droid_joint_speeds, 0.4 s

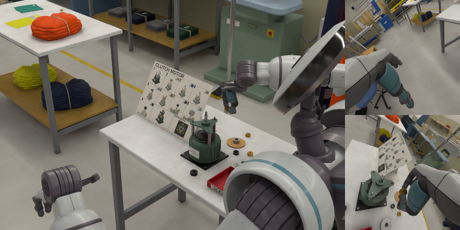R joints 106 72 -86 112 51 -77 75, 716 -449 1009, 0 0 -100, 85 -52 0, 8, tips 24 37 133, 27 74 136, 9 56 78. L joints 40 39 11 121 41 -99 11, 635 436 1001, 0 0 -100, -100 0 0, 119, tips 21 13 152, 30 -130 154, 6 -130 154. Torso joints 468. Base. Camera -319 856 1924, 63 -60 -49, -69 -73 0

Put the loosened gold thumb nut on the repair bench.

[-0.21, 0.44, 0.01, 0.34, -0.16, -0.05, 0.37, 1.00, 0.000, 0.000, 0.000, 0.000, 0.000, 0.000, 0.000, 0.000, 0.000, 0.00, 0.00, 0.00, 0.00, 0.00, 0.00, 0.00, 0.00, 0.000, 0.000, 0.000, 0.000, 0.000, 0.000, 0.000, 0.000, 0.000, 0.000, 0.000, 0.000, 0.000]
